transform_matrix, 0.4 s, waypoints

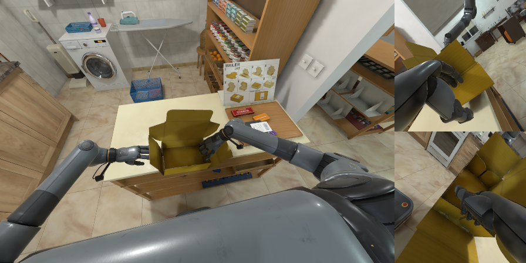R 431 -159 900, 3 3 -100, -3 100 3, 0, tips 67 95 79, 27 73 101, 6 75 107, -15 72 101. L 420 173 967, 2 -49 -87, -3 87 -49, 59, tips 17 -9 124, 27 -84 125, 6 -86 125, -16 -84 121. Base. Head -12 55. Camera 118 -15 1580, 56 -12 -82, -21 -98 0
right matrix: -0.999 -0.026 0.027 0.431 -0.025 0.999 0.030 -0.159 -0.027 0.029 -0.999 0.900; gripper: 0.000; thumb: 0.067 0.095 0.079; index: 0.027 0.073 0.101; middle: 0.006 0.075 0.107; ring: -0.015 0.072 0.101
left matrix: -0.999 -0.032 0.025 0.420 -0.040 0.870 -0.491 0.173 -0.006 -0.492 -0.871 0.967; gripper: 0.059; thumb: 0.017 -0.009 0.124; index: 0.027 -0.084 0.125; middle: 0.006 -0.086 0.125; ring: -0.016 -0.084 0.121
base: 0.000 0.000 0.000
head: -0.209 0.959

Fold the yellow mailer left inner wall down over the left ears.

right matrix: -1.000 -0.029 0.007 0.428 -0.029 1.000 0.004 -0.151 -0.007 0.004 -1.000 0.892; thumb: 0.066 0.094 0.079; index: 0.026 0.076 0.103; ring: -0.015 0.075 0.104
left matrix: -0.999 -0.029 0.019 0.421 -0.035 0.859 -0.510 0.202 -0.002 -0.511 -0.860 0.961; gripper: 0.060; middle: 0.006 -0.087 0.124; ring: -0.016 -0.085 0.121
base: 0.000 0.000 0.001
head: -0.212 0.957
